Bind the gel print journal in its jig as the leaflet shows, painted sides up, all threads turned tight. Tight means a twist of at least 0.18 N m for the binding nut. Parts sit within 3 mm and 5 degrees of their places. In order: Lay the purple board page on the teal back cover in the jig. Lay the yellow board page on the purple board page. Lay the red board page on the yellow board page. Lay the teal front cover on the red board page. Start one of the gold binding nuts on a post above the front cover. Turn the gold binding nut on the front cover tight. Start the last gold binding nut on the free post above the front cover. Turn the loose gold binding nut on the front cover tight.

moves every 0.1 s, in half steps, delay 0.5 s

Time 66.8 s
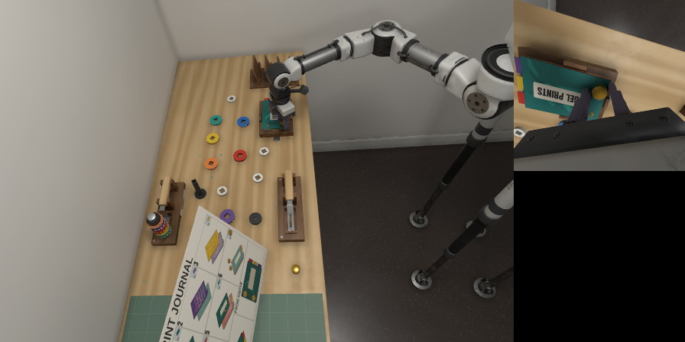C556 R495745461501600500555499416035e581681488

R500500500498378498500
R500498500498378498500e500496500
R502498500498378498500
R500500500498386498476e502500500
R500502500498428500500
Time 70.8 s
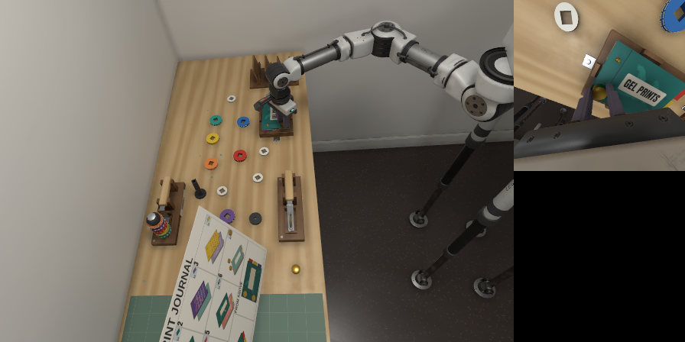C556 R495745461501600499438501578025e581682488

R500500500500490500500
R500500500500450500500
R500502500498406500500e498500500
R500502498498382498500
R500500498498378498500e500494500
R500500498498378498500
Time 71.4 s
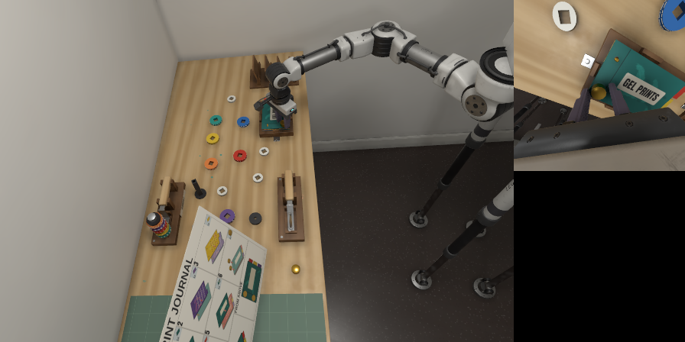C556 R495745461501600500438500578035e581682488

R500498500498378498500e500496500
R500500500496378498500
R500500500496378498500e500496500
R500500500498378498500
R500498500498378500500
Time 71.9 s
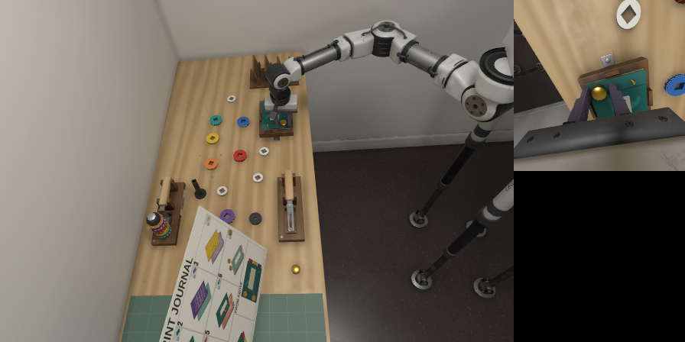C556 R495745461500600500400500498035e581682488

R500500500498378498500e500498500
R500502502498378498500
R500500500498378498500e502498500
R500500500498380498500
R500500500498380498500e500494500
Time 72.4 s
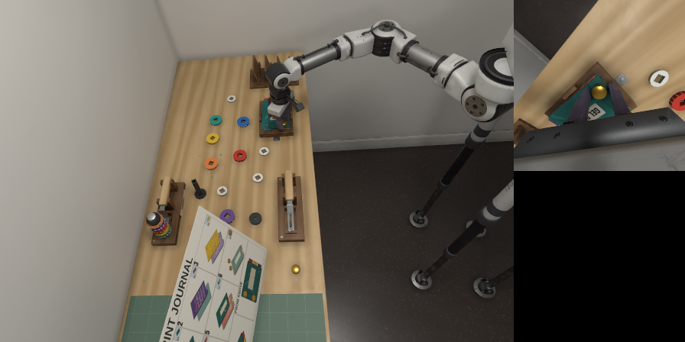C556 R495745461500600500458500409035e581681488

R500502498498378498500
R500498500498378500500e500496502
R500498500496378498500
R500500500498378498500e502498500
R500502500498378498500
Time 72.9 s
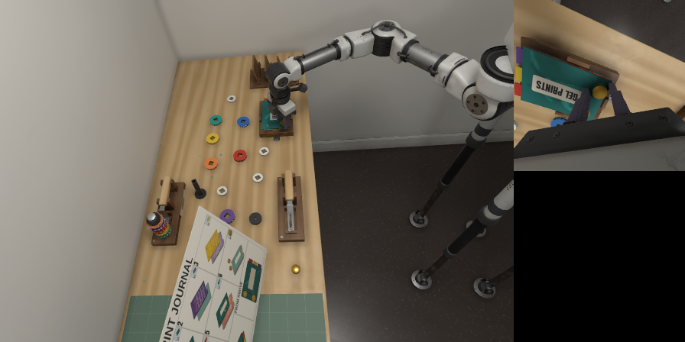C556 R495745461501600500563500423035e581681488

R500502500498378500500e498500500
R500502500498378500500
R500498502498378498500e500496500
R500500500498386498476
R498498500498428500500
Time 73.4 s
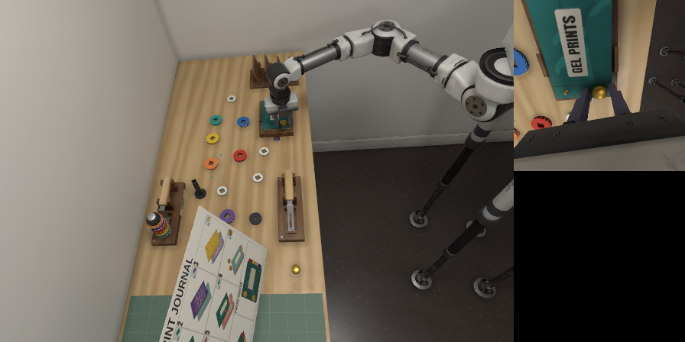C556 R495745461500600500597500524035e581681488

R500500500500474500500
hold
R500500500500500500500
R500500500
R500500500500508500500
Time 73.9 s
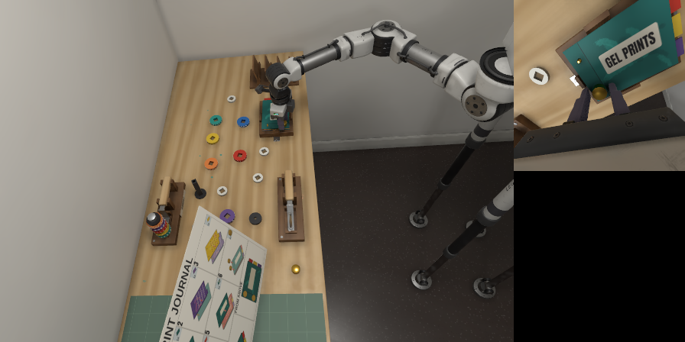C556 R495745461500600500526500596035e581681488

R500500500500550500500e500492500
R500500500502596502500
R500500500502618502500
R500500500502620502500e498500500
R500500500502622500500
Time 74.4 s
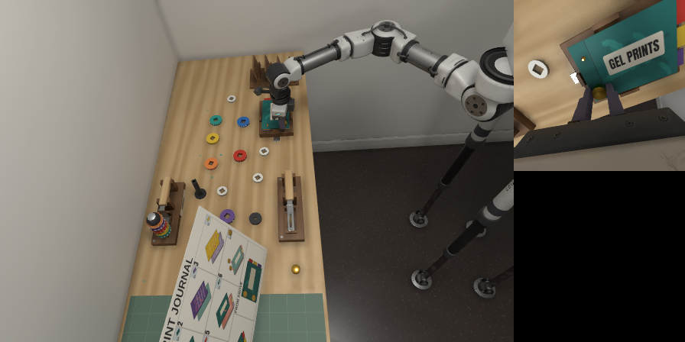C556 R495745461500600500522500597025e581682488

R500500500504622500500e496494498
R500500500504622500500
R500500500504622502500e500498500
R500500500502622502500
R500500500502622502500e498498500
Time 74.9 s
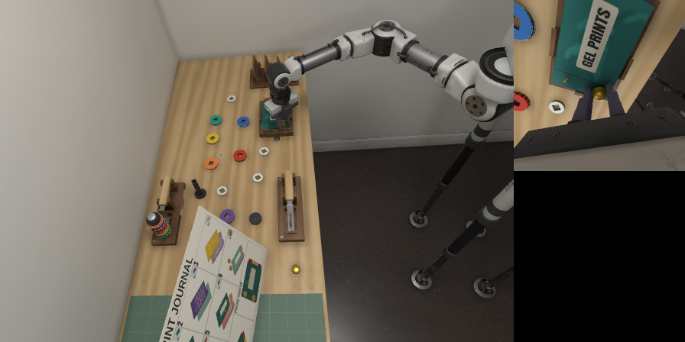C556 R495745461500600499585500552025e581682488

R500500500502622502500
R500500500504622502500e500500500
R498500502504622502500
R498500502504622502500
R498500502504622502500e500496500
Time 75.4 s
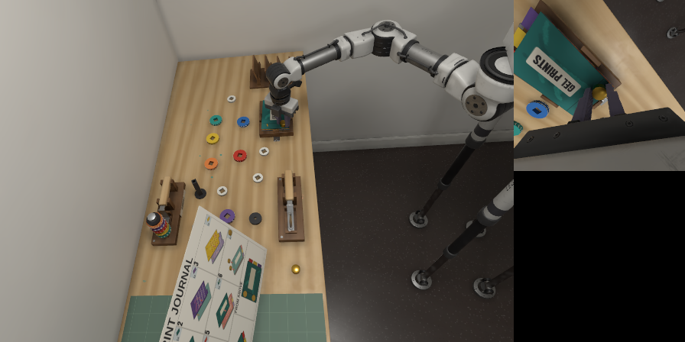C556 R495745461501600500577499437025e581682488

R500500502504622502500
R500500502504622502500e498494500
R500500502504622502500
R500500504504622500500e496500498
R500502504504622500500e496500498
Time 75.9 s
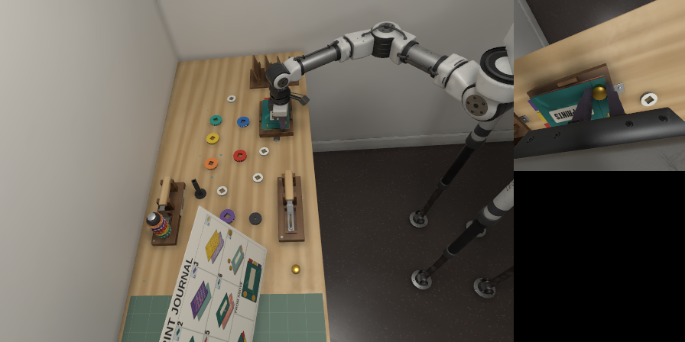C556 R495745460501600499476500403025e581683488

R500502502504622500500
R500502502504622502500e498496500
R500502502502622500500
R500500502502614500500
R500500502502572500500
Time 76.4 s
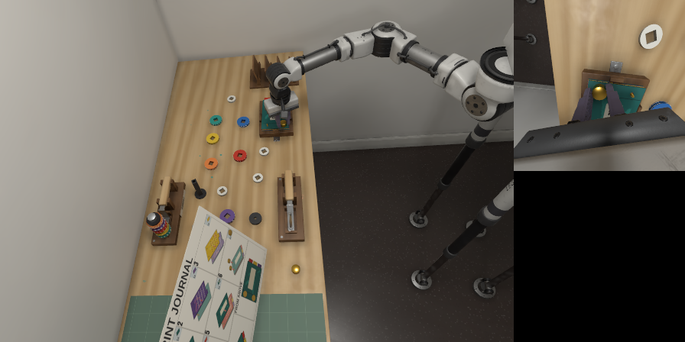C556 R495745460500600499405500468025e581682488

R502502502502528500500e500496500
hold
R500500502
R500500502500500500510
hold
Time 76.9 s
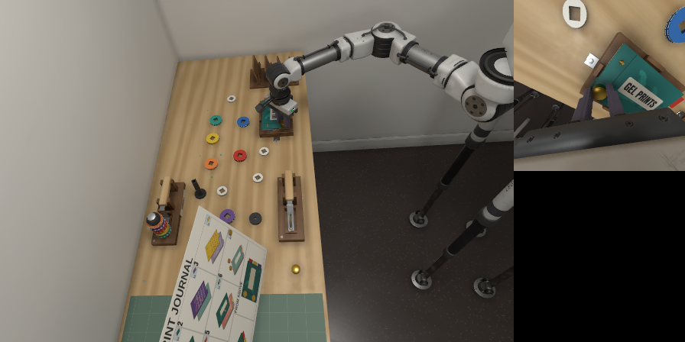C556 R495745460500600500434501575025e581683488

hold
hold
R500500498500490500500
R500500498500452500500
R500500498498410498500e500494500
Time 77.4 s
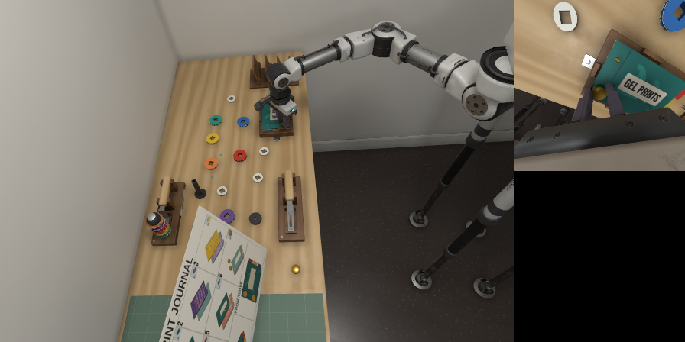C556 R495745461500600500438501579025e581682488

R500500500498388498500
R498500500498386498500e496498498
R498498500498386498500
R500500500498384498500e502498500
R500502500498384500500
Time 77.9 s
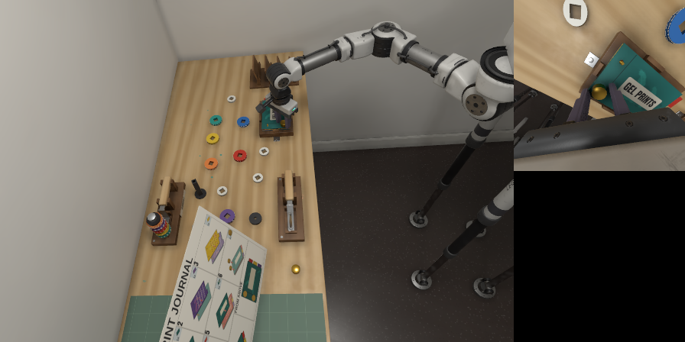C556 R495745461500600500421500562035e581683488

R500500502498384500500e504496502
R500500500498384498500
R500500500498386498500e500496500
R500502498498386498500
R500498500498384498500e500496500
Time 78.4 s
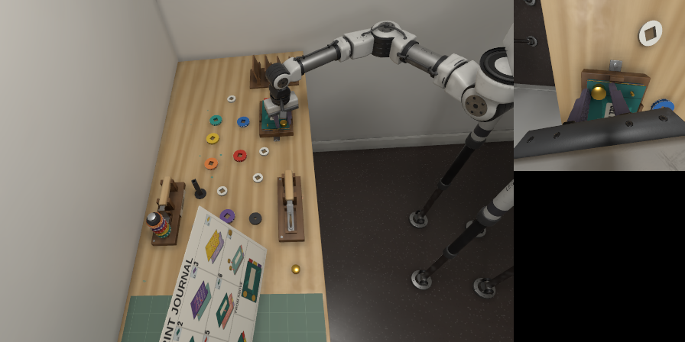C556 R495745461501600500404501472035e581682488

R500498500498384498500
R500500500498384498500e502500500
R500502500498386498500
R500500500498386498500e502498500
R500500500498384498500
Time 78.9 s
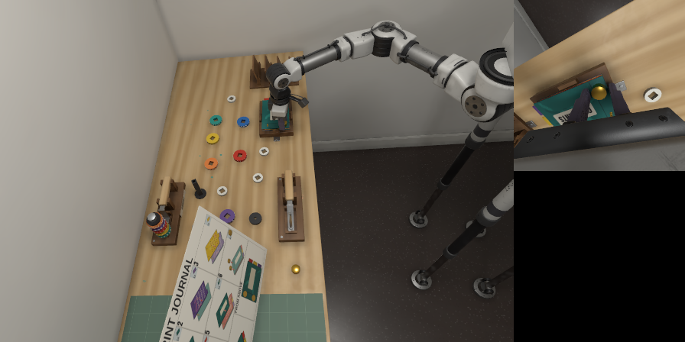C556 R495745461500600500488500401035e581682488

R500500500498392500476
R500502500498432500500
R500500500500474500500e498490500
hold
hold
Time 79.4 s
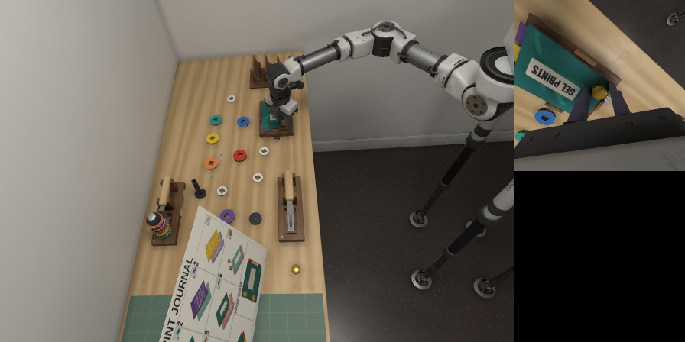C556 R495745461501600500574499433035e581682488

hold
R500500500500508500500
R500500500500544500500
R500498502502584500500e502502500
R500498502502602502500
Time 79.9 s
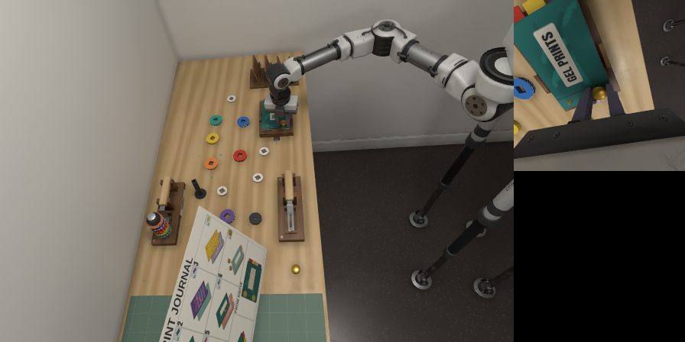C556 R495745461500600500598500479025e581681488

R500500500502606502500e498498500
R500500500502606502500
R500500500502606502500e498498500
R500500502504606502500
R500500502504606500500e502498500
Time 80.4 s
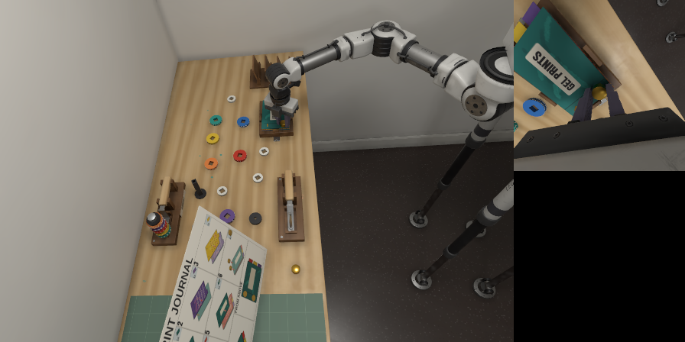C556 R495745461501600500587499450025e581682488

R500500502504606502500
R500500500504606502500e498494500
R500500500504606500500
R500500502502606500500
R500500502502606500500e502502500
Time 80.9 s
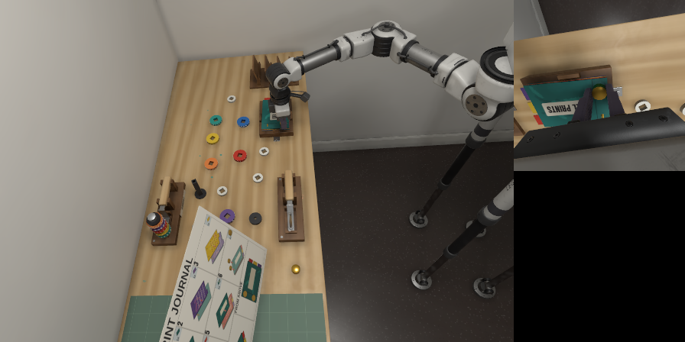C556 R495745461500600499507499400025e581682488

R500500502504606500500
R500500500504602500500e496498498
R500502500502596502500
R500500500502582500500e502498500
R500500500502566500500
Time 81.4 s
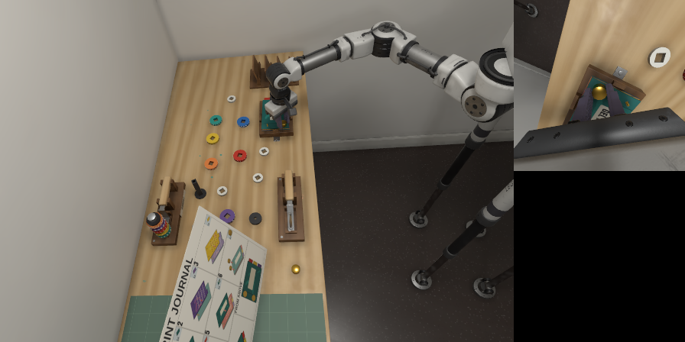C556 R495745461500600499416500446025e581682488

R500500500502538500500
R500500500500514500500
hold
hold
R500500500500502500522
